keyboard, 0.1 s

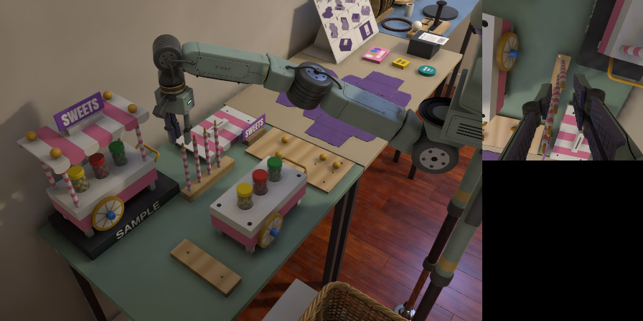R -185 697 901, 0 100 0, -91 0 41, 27. Base. Camera 936, -2 66 75, 100 3 0

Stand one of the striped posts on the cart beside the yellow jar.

> d1 f8
